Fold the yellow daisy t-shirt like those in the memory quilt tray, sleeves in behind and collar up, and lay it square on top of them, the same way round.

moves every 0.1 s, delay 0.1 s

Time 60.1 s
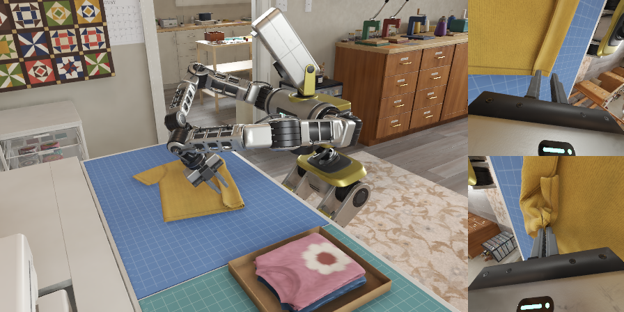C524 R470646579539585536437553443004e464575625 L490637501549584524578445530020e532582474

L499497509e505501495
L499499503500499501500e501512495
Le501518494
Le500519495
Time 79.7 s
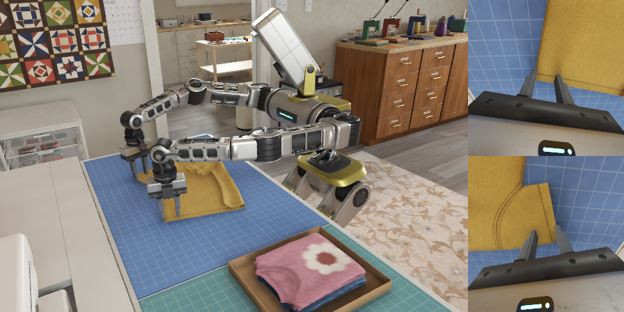C524 R411651555501600501430501428035e461586605 L450651486500600501597500525035e522596485

R500504500500500500497 L500503500500500501497
R500504500500500500496
hold
R500504500500500499503
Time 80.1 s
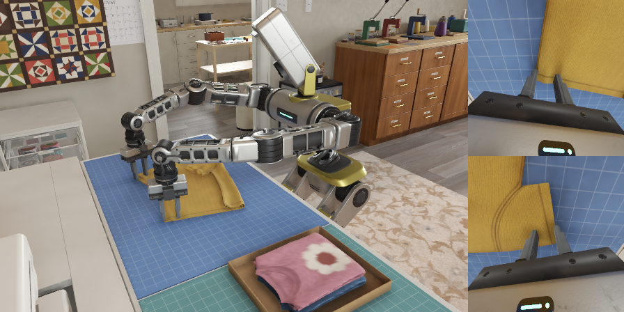C524 R411653555500600500431500428031e461586606 L450653486499600500597501525032e522596485

hold
hold
R500504500501500500500 L499503500500500500503
hold
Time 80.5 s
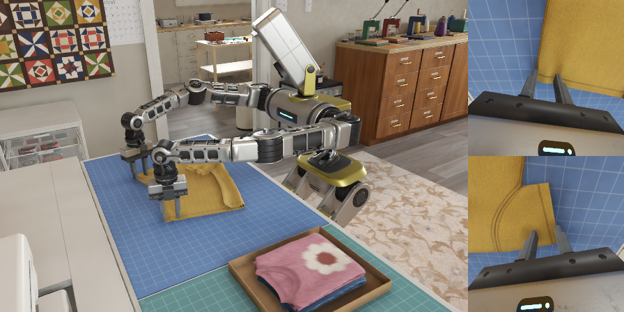C524 R411653555500600500431500428034e461587606 L450653486499600500597501525032e522596485

L500503500500500500497
hold
hold
hold
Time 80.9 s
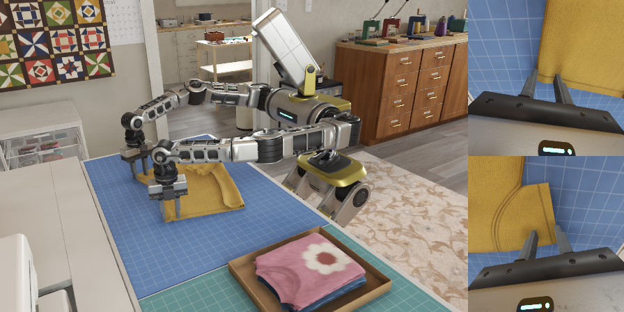C524 R411653555500600500431500428034e461587605 L450653486499600500597501525032e522596485

R501503501500500499494 L501503500500500500496
R502503502500500499490 L502502501500500500490
R502503503 L502502501
R502502503501500500494 L502502501501500500497e501497497
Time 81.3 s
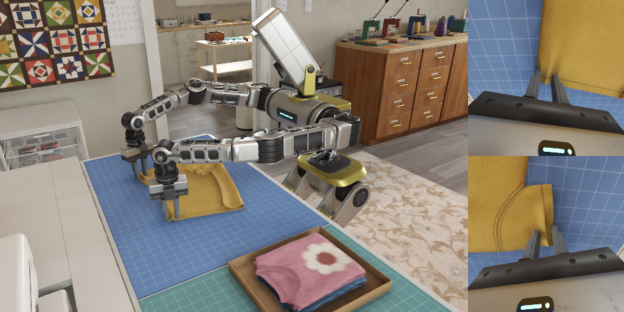C524 R412653555500600500431500428024e461586606 L451653486499600500597501525022e523596484

R503502503 L503502501
R502503503500500500495 L503502501500500500494
R502503503 L503502501
R502502503501500499493 L503503501500500499494
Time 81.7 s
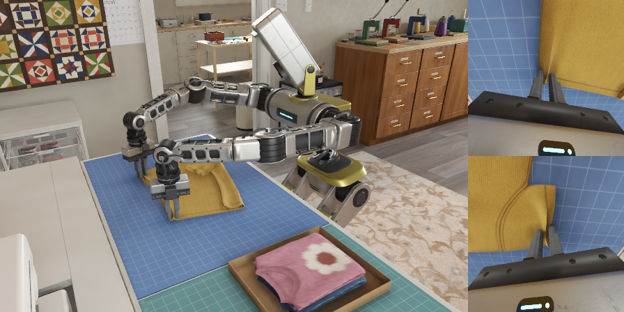C524 R413653556499600500431499428014e461585608 L452653487499600500597501525013e524595482

R503502504501500499493 L504502501500500499494
R503503504 L504502501
hold
hold
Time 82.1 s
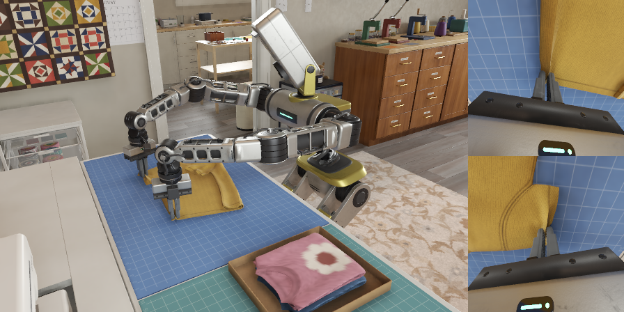C524 R414653557500600500431500428005e461585610 L453653487500600500597500525006e525594481

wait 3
R502500501500502501500 L501501500500500501500
R505497502500503501500 L502500500
R506493502500503502500 L502499501500500502500
R506491502499504502500e502487509 L502498501500500503500
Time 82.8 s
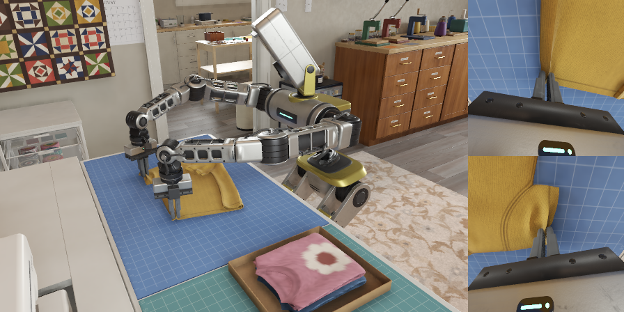C524 R415652558499600500429499429005e461584612 L454653487499600500597501525006e526594479

R507490502499504502500 L503497500499500503500
R508489503499504503500 L502496500499500503500
R509488503499505503500 L502496501499500503500
R509488503499506503500e501495514 L503495501499500503500
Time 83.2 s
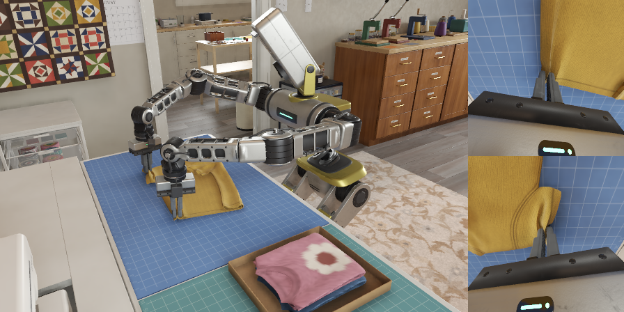C524 R418648559495600499425495434005e462578617 L455652487494600499597506525006e529593475

R509487502499506504500e501496514 L503495501499500504500
R510487502499506504500 L503495501499500504500
R511486503499506504500 L503495501499500504500
R511487504499507504500 L503495501499500504500
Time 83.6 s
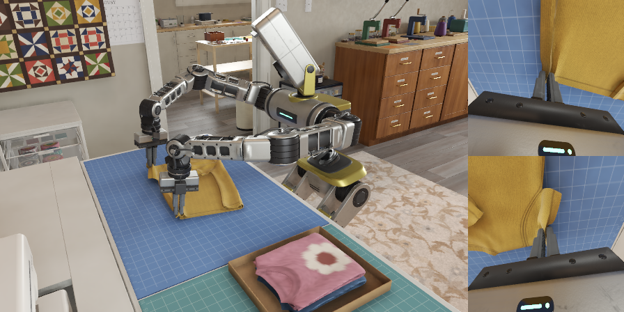C524 R422642560488599498420489441005e463575623 L456649488488599497596512525006e532591472

R512487503499507504500 L504496500499500505500
R512487503499507505500 L504496500499501505500
R513487503499507505500 L504496501498500505500
R513488504499508505500 L503495502498500505500
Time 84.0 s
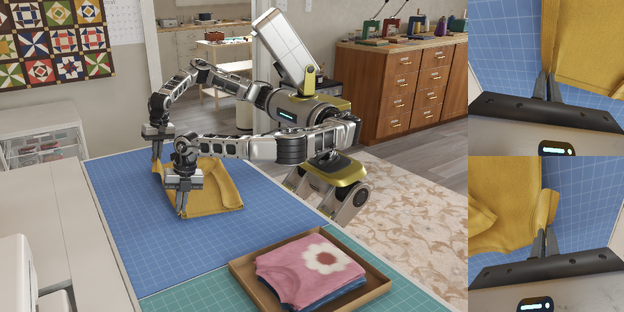C524 R427636561481598498415482450005e466570628 L458647488481598496595519524006e536589468

R513489504499508505500 L504496501499500505500
R514491504499508504500e507488506 L504496500499500505500
R514492504498508505500e507488505 L504497501499500505500
R514493504498508505500 L504498501498500505500
